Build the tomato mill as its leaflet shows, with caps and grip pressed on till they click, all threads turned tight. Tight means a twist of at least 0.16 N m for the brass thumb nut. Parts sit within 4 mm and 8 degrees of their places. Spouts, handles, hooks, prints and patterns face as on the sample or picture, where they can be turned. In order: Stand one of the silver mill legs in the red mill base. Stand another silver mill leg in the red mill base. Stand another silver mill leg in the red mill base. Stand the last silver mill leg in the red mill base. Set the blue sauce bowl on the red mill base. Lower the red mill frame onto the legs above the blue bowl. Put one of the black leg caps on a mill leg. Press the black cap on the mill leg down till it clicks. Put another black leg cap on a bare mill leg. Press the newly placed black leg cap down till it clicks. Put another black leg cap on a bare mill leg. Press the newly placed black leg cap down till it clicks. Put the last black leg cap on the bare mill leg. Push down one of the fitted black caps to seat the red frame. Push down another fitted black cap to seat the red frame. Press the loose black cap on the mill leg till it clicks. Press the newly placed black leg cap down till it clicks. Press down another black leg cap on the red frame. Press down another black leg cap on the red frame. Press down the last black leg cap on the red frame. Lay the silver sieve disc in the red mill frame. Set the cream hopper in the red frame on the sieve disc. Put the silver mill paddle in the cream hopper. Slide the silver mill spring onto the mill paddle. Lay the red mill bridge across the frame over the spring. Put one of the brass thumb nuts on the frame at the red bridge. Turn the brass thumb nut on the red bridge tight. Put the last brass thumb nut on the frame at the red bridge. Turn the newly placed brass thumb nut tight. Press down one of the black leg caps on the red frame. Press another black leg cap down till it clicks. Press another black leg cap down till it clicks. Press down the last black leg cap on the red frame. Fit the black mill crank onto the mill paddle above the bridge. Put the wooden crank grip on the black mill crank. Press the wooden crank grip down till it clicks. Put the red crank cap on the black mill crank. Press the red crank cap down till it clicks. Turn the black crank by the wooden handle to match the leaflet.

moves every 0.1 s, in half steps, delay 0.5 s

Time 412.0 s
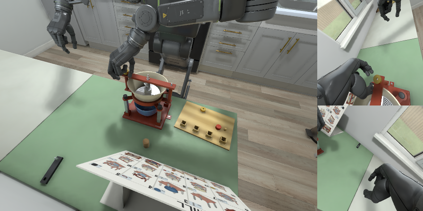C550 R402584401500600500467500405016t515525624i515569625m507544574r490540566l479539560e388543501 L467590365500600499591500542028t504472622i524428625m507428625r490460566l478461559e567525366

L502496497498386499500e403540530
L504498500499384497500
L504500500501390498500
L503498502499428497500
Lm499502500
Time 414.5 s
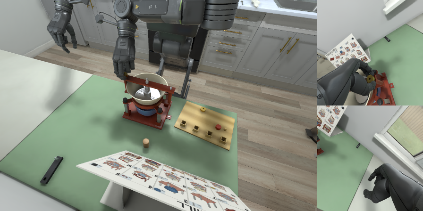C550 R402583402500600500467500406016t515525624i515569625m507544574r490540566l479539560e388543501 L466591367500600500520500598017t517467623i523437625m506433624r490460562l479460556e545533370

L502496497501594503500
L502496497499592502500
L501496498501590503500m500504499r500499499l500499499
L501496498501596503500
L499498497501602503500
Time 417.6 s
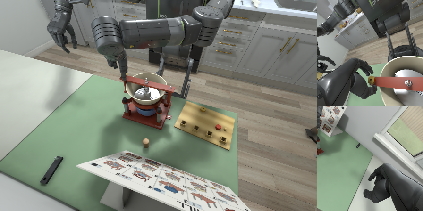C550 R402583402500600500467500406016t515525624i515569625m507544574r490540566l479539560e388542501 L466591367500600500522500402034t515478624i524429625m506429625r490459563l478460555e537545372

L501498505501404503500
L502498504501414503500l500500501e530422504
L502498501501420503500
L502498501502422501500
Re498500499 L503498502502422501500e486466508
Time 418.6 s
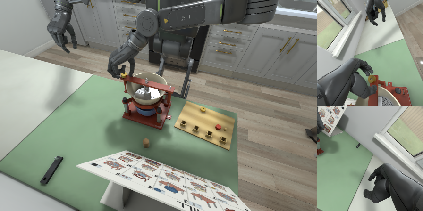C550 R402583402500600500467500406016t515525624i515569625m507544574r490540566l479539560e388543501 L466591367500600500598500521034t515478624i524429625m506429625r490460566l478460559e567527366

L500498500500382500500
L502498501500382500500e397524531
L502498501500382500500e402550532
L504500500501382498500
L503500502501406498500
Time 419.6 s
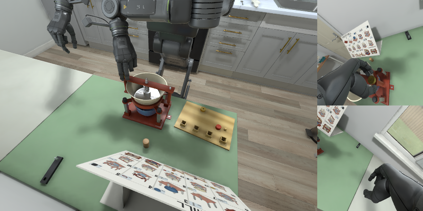C550 R402584402500600500467500406016t515525624i515569625m507544574r490540566l479539560e388543501 L466590366499600500460500592034t515478624i524429625m506429625r490460566l478460559e536533374

Lt500492500i500507500m500508500
Lt500499500i500500501m500500501
Lt501493499i500502500m500503500r500500499l501500499
Lt500497500i500503500m500503500r501500500l501500500
Li500506500m500505500r500500501
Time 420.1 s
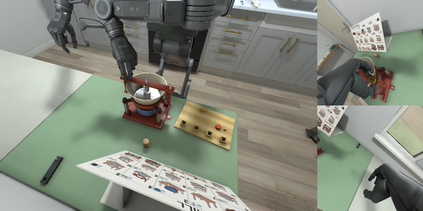C550 R402583402500600500467500405016t515525624i515569625m507544574r490540566l479539560e388543500 L467591367500600500448500585034t515478624i524429625m506429625r490460566l478460559e531536376

Lt500503500m500505500r500500501
Lt500498500i500501500m500501500
Lt501491498i499503499m500503499r500500498l500500499
Lt501484496i499506498m500505497r500500497l500500497
L502498501500506500500t501483495i499507497m500507497
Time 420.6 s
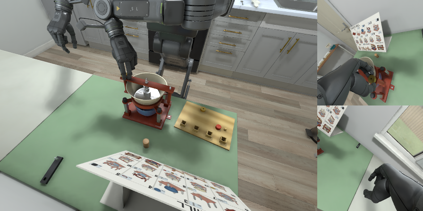C550 R402583402500600500467500406016t515525624i515569625m507544574r490540566l479539560e388543501 L466591367500600500448500585022t515471624i524434625m506435625r490460566l479461559e531536376

L503498499500540500500t501483495i499509497m500508497r500500497
L503498499500578500500r500500497l501499498
L504498500500600500500l501499498e574478465
L504498500499608502500r500500497l500499498
L503496499499608502500
L503498499500608500500r500499497l500500498e592498471
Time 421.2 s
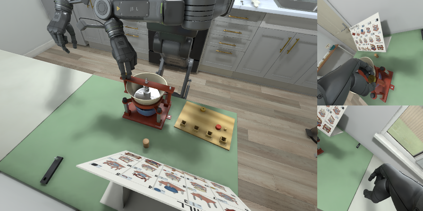C550 R402583402500600500467500406016t515525624i515569625m507544574r490540566l479539560e388543501 L466591367500600500450500587017t515469624i524436625m506438625r490460564l479460557e531536376

L502498501500608500500
L502496501500600500500r500499498l500499498
L502496501501568503500e550508490
L503496499501530503500r500499498l500499498
hold
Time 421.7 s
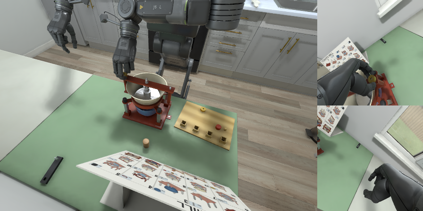C550 R402583402500600500467500405016t515525624i515569625m507544574r490540566l479539560e388543501 L466591367500600500531500595017t515469624i524436625m506438625r490460560l479459554e548532369

hold
Lr499498499
L502498501500518500500
L502498501500552500500e520498498
L502498501500580500500
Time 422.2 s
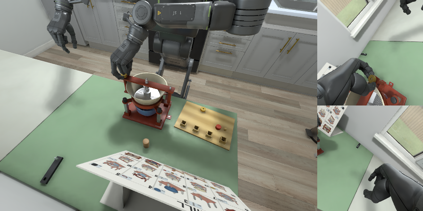C550 R402583402500600500467500406016t515525624i515569625m507544574r490540566l479539560e388543501 L466591367500600500577500563017t515469624i524436625m506438625r490459557l478458551e563533365

L502498501500590500500
L502498501502590501500
L502498501502588501500e497538498
L503498502499588502500
L502498504499592502500e461538502
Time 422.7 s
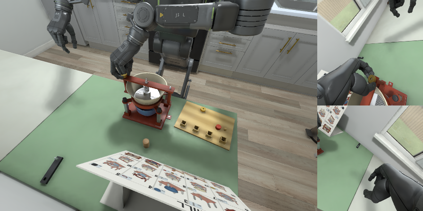C550 R402583402500600500467500406016t515525624i515569625m507544574r490540566l479539560e388543501 L466591367500600500589500546017t515469624i524436625m506438625r490457556l478458551e565534365

L503498502499596502500
L502498501500608500500
L502498501500620500500
L502498501500626500500e368500542
L503498502501608503500e380482544
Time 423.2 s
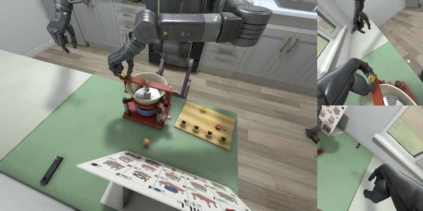C550 R402583402500600500467500406016t515525624i515569625m507544574r490540566l479539560e388543501 L466591367500600500597500475017t516469624i524436625m506438625r490457556l478458551e567541364

L505496503499566502500
hold
L504498500498504499500
hold
hold
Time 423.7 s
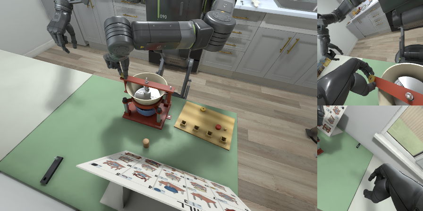C550 R402583402500600500467500406016t515525624i515569625m507544574r490540566l479539560e388543501 L466591367500600500538500408017t516469624i524436625m506438625r490457556l478458551e546547369

L504496500500498500500t500486496i498507498m499506497
L504496500500494500500t500494498i499503499m500503499
L504496500500488500500t500501500i500499500m500499500
L503498502500478500500
L503498499498446499500t501502500i500498500m500498500
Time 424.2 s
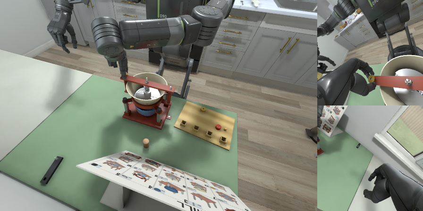C550 R402583402500600500467500405016t515525624i515569625m507544574r490540566l479539560e388542501 L466591367500600500520500402017t516469624i524436625m506438625r490457556l478458551e537545373

L503498499498412499500t501502500i500498500m500498500e596498464
L504498500499392502500t501504500i500495500m500495500
L505498503501388503500t500506500i500494500m500493500r500501502l500501501
L502498504501392503500t500507500r500502506l501502505e586462484
L501496503501400503500i500498500r500502504l500502504e561430495
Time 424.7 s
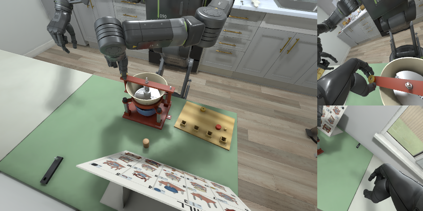C550 R402583402500600500467500406016t515525624i515569625m507544574r490540566l479539560e388542501 L466591367500600500531500405020t515471624i524435625m506436625r490457556l478458551e540545371

L501496503501408503500t500504500r500502507l501501506
L502498501501416503500t500501500l500501504
L503498502502420501500t500499500r500501505l501500504
L503498502500420500500t500498500r500500502e488450509
L502498504500418500500e481492505
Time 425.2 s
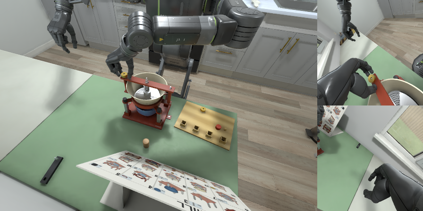C550 R402583402500600500467500405016t515525624i515569625m507544574r490540566l479539560e388543501 L466591367501600500592499461034t515478624i524428625m506429625r490458559l478460553e562542365

L502498501500414500500r500500501l500500501e475518499
L500498500500402500500
L499494497499392502500
L500498500499386502500e409484523
L500498500499384502500
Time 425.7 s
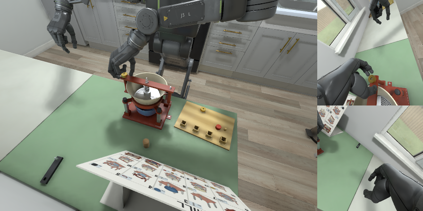C550 R402583402500600500467500406016t515525624i515569625m507544574r490540566l479539560e388543501 L467591367501600500596499529035t515478624i524428625m506428625r490460566l479461559e567525366

L502498501500386500500
L502498501501386498500e403540530
L504498500501386498500
L505500503501392498500
L503500502501428498500
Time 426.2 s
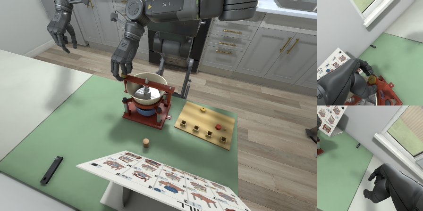C550 R402584402500600500467500406016t515525624i515569625m507544574r490540566l479539560e388542501 L466590367499600500542500591034t515478624i524428625m506428625r490460566l479461560e555526368

L502500504501468498500
hold
hold
hold
Lt500495500i499505500m500506500
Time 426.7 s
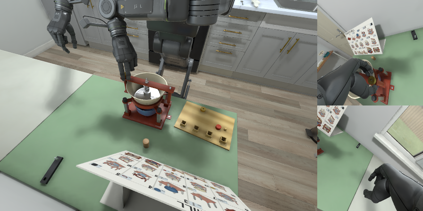C550 R402583402500600500467500406016t515525624i515569625m507544574r490540566l479539560e388543501 L466590367499600500454500589034t515478624i524428625m506428625r490460566l479461560e534532375

Lt500490500i499510500m500510500
Lt500496500i499502500m500502500r500500499
Lt500491498i500504499m500504498r500500497l500500498
Lt501486496i499504498m500504497l501500497
Lt501485495i499506498m500506497r500500497
